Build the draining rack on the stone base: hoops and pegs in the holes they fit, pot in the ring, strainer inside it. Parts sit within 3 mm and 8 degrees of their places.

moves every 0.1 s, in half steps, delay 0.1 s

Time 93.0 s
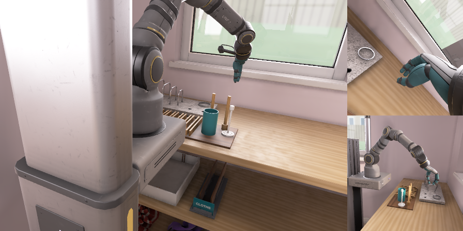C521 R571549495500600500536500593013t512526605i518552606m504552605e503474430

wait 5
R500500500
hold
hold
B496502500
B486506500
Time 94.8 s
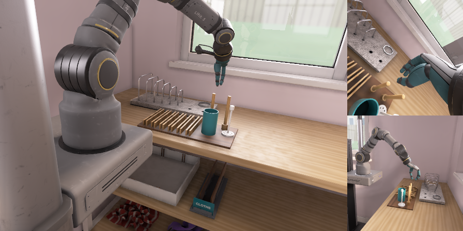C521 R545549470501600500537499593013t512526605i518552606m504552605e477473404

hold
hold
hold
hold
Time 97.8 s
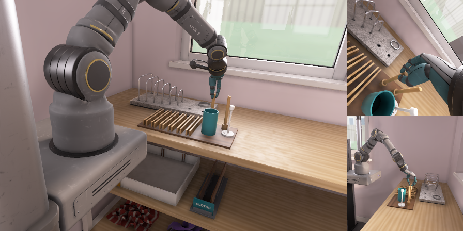C521 R544561468500600500538501593005t514533603i519550603m503551603e480476406

R501486499
R501472499
R500452500i499498499
R500434500
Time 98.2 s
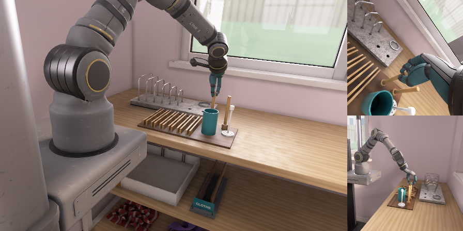C521 R544557468500600500538501593005t514533603i519550603m503551603e478475405

R501408501
R501390501
R500378500
R496376504500500500500
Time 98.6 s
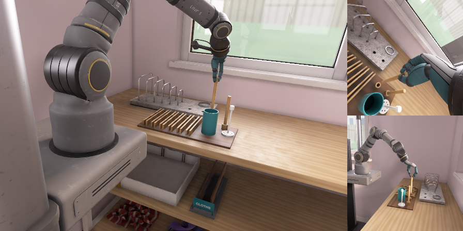C521 R544540468500600500538500593005t514533603i518550603m503551603e474471401

R485390527
R471412556
R456448586
R447478601e484528548
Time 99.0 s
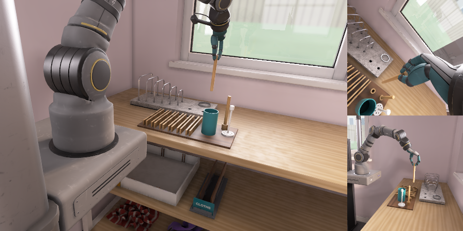C521 R540523476500600500538500593005t514533603i518550603m503551603e472471402

R441496610
R443502611501498499500
R447502601
R455502587
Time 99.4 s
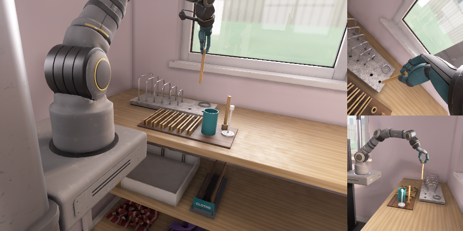C521 R530523495500600499537501593005t514533603i518550603m503551603e470478412

R466500564
R478500543
R489500523
hold
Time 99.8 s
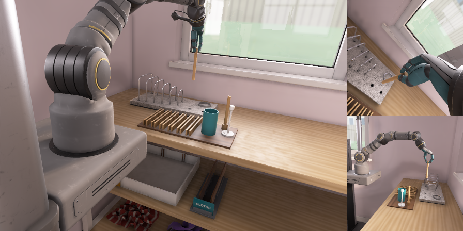C521 R525523504500600500537500593005t514533603i518550603m503551603e471483417

hold
hold
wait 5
R501514499
R501532499
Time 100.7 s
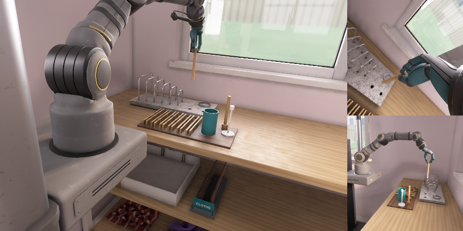C521 R524523505500600500537500593005t514533603i518550603m503551603e471483417

R500562497
R499586499
R499604499
R499608499
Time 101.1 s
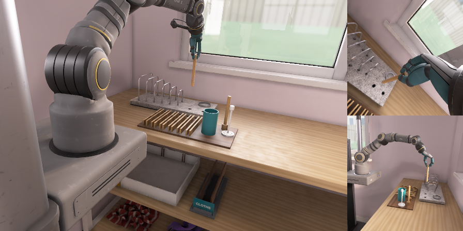C521 R524534505500600500537500593005t514533603i518550603m503551603e470484417

R499600499
R500586500e500518514
R501566499e502518513
R500544500e502512510
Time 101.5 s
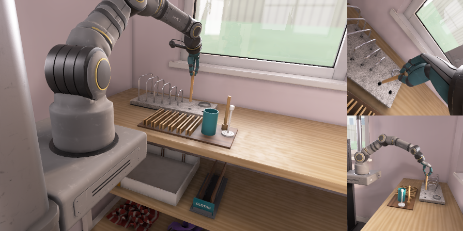C521 R524552505500600500537500593005t514533603i518550603m503551603e470487420

R501524499e501506504
Re501502501
hold
hold
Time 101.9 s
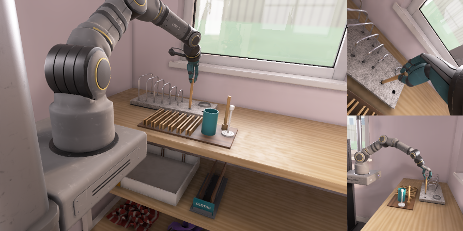C521 R524556504500600500537500593005t514533603i518550603m503551603e470487420

R500498500
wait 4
R500498500
hold
hold
R501502501
hold
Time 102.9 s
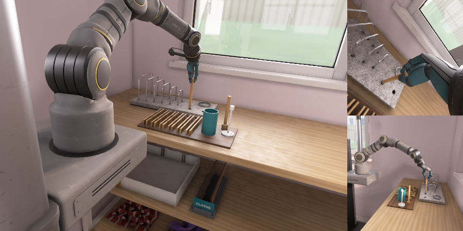C521 R524556505500600500537500593005t514533603i518550603m503551603e470487420

R503506500
R503506500
R501508499
R500508500
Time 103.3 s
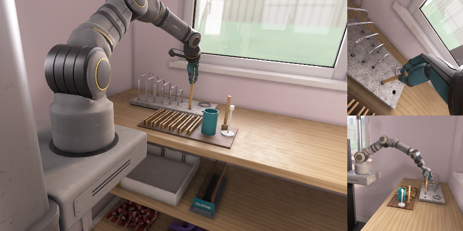C521 R524557505501600500537500593005t514533603i518550603m503551603e470488421

R501510499
R501512499
hold
R500504500
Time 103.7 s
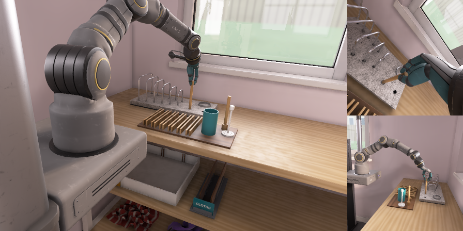C521 R524559505500600500537500593005t514533603i518550603m503551603e471488421

hold
hold
R501504504
R503510506
R503514506
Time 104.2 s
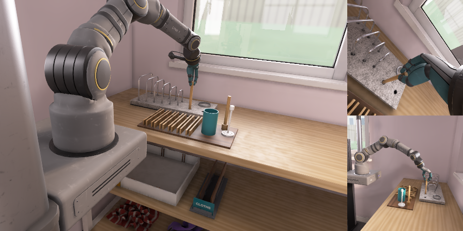C521 R524560505500600500537500593005t514533603i518550603m503551603e471489421

R501512501
R500508500
hold
hold
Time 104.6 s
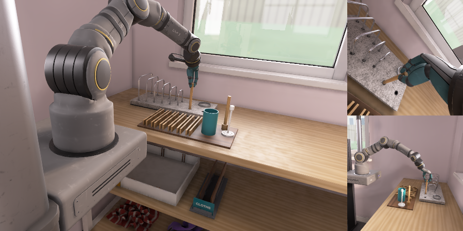C521 R524562506500600500537500593005t514533603i518550603m503551603e471490422

hold
Rt499497500i500502500m500502500
Rt499496501
Rt500495501m501502500
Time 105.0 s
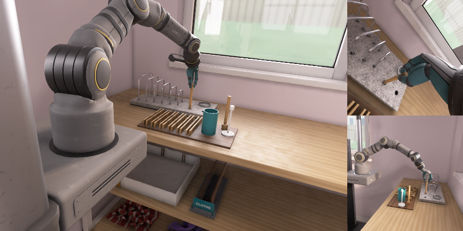C521 R524562506500600500537500593008t513531603i518551603m503552603e471490422

Rt500495501i499502500m501502500
Rt499495501i499503501m500503501
Rt499495501i500503501m500503501
Rt499495501i500502501
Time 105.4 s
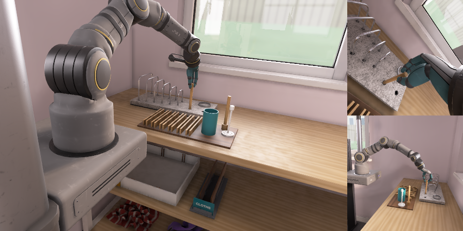C521 R524562506500600500537500593016t513526604i518554603m504555604e471490422

Rm500501501
Rt499498500
hold
hold
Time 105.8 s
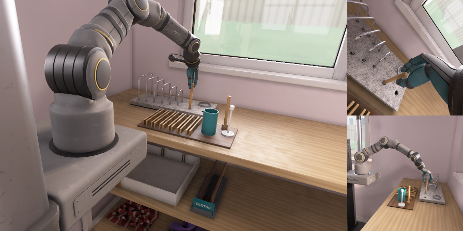C521 R524562506500600500537500593020t512523605i518555604m504556605e471490422

Rm500501501
hold
R500490500t501496500i502505502m502504501
R500472500m502503500
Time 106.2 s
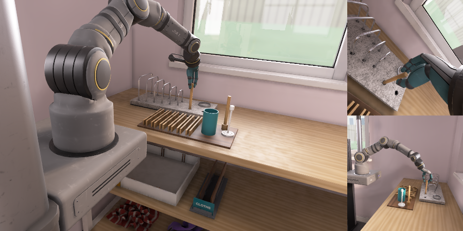C521 R524561506500600500537500593022t512522605i518555604m504557606e471490422

R510452490
R526438470i501502500
R548442441
R566462417501500501500
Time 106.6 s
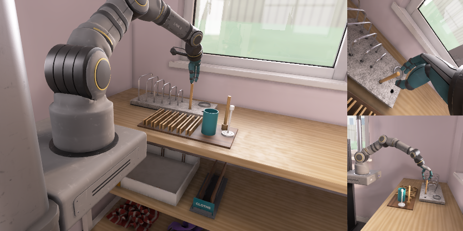C521 R528552501501600500537500593029t513519605i520560605m506560605e472485418

R579482401
R583494394e533470457
R584496392499502501500
R584498392
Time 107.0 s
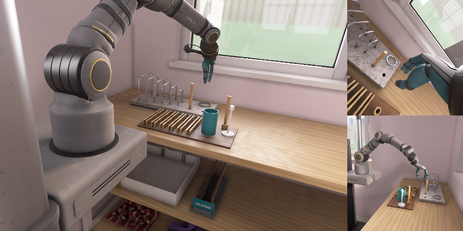C521 R542550483500600501537499593029t513519605i520560605m506560605e478479410

R580496400
R572498408
R558498425
R544498445
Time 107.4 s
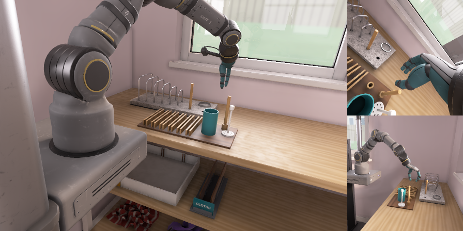C521 R555550467500600500538500593029t513519605i520560605m506560605e484477404

R526498467
R514500486
R504500496
hold
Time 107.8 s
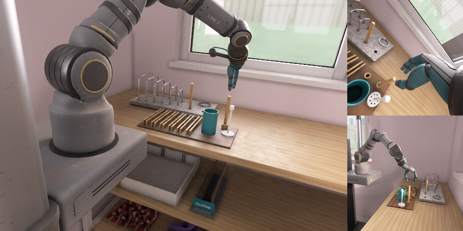C521 R558550463500600500538500593029t513519605i520560605m506560605e486478403

hold
R499512499t500501500i500499500m500499500
R497528497
R497546497
R499554499499500499500
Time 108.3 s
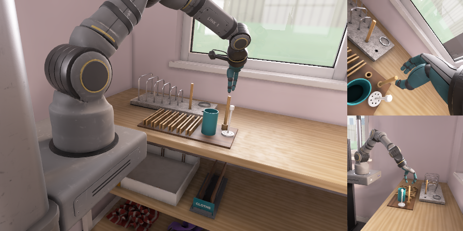C521 R558554462500600500538500593027t513519605i520559605m506559605e487478403

R497550500
R499538501
R500520500
hold
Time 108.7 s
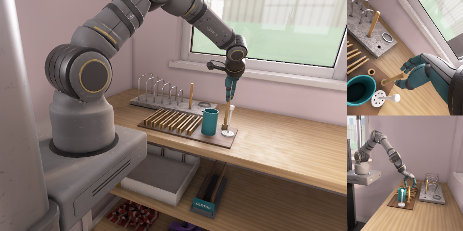C521 R558561462500600500538500593027t513520605i520559605m506559605e488480404

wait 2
Rt500503500i499499500m499498500
Rt500505499i499497499m499497499
Rt500506499m499497499
Rt500506499i500497499m499497499
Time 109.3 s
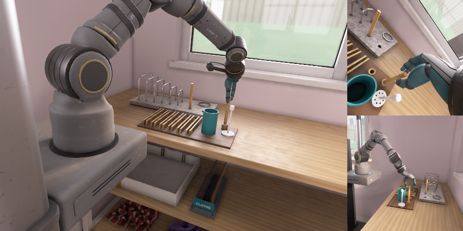C521 R558561462500600500538500593021t513523604i519557605m505557605e488480404

Rt500505499i500497499m499497499
Rt501505499i500497499m499497499
Rt501505499i500497499m499497499
Rt501505499i500497499m500497499
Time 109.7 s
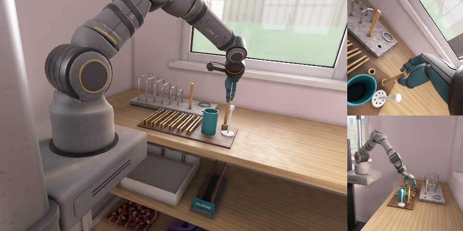C521 R558561462500600500538500593012t513529603i519554604m504553604e488480404

Rt501504499i500497499m500497499
Rt501504499i499497499m500497499
Rt500504499i499497499m500497498
Ri499497499m500497499
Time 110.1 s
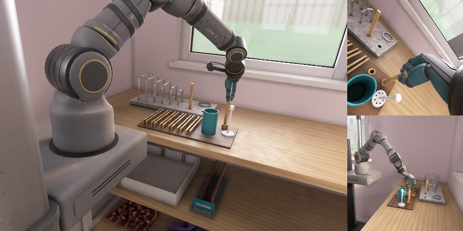C521 R558561462500600500538500593006t514532602i518551603m503551603e488480404

Ri500497499m500497499
Rm500497498
R500488500m500497498
R500474500
R500454500m500498499
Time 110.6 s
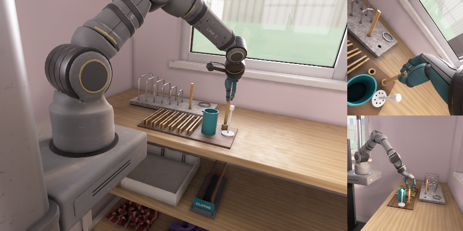C521 R558560462500600500538500593005t514532603i519550602m503549602e488480404

R500436500
R503414500
R501394501
R500382500
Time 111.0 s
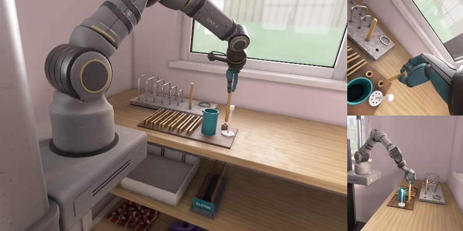C521 R558548462500600500538500593005t514532603i519550602m503549602e485476402

R497378503
R488388521
R474406544e480498512
R459440571e481508526
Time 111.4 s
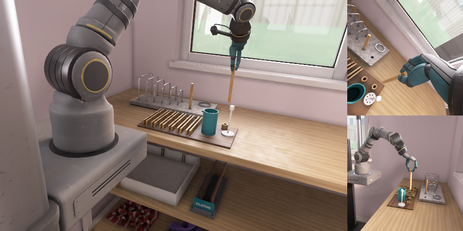C521 R557528464500600500538500593005t514532603i519550602m503549602e482474401

R446472593e479516536
R441494604e482524541
R440500606
R445502594
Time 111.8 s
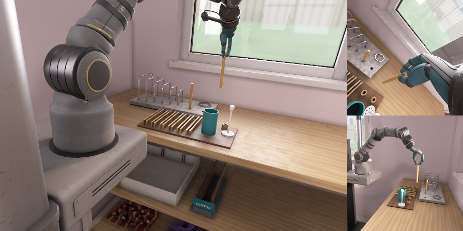C521 R547523480500600499538501593005t514532603i519550602m503549602e479477408

R453502580503500500500
R466502559
R477502539
R488500521
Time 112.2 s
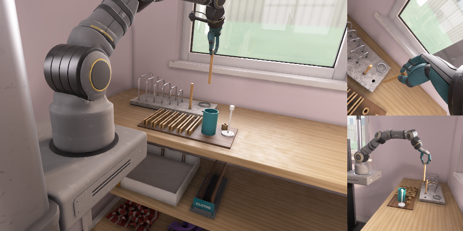C521 R540523494500600500538500593005t514532603i519550602m503549602e478482413

hold
hold
hold
hold
hold
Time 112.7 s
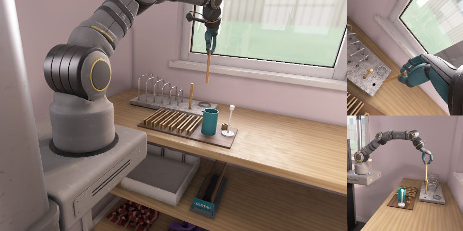C521 R539523495500600500538500593005t514532603i519550602m503549602e478482413

hold
hold
R501498499
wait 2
R501514504
R502532507
R500562511
R499584513
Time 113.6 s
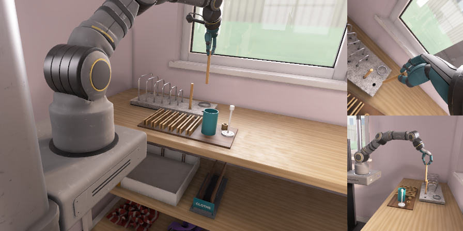C521 R539526496500600501538499593005t514532603i519550602m503549602e478483414

R499602510
R500608506
R501602501
R501590499
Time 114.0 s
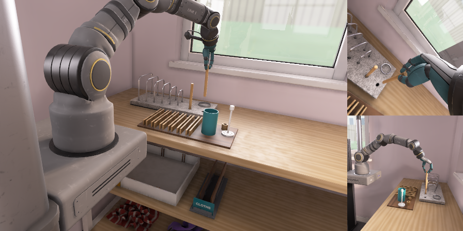C521 R538544498500600500538500593005t514532603i519550602m503549602e478486416

R500566500
R500544500
R500522500
hold
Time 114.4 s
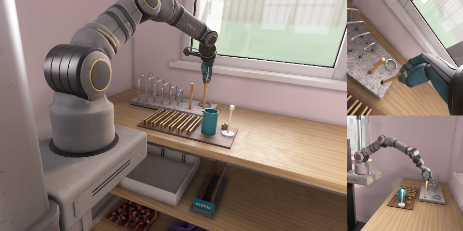C521 R538555498500600500538500593005t514532603i519550602m503549602e479488418

R501502499
hold
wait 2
R501500501
R501502501
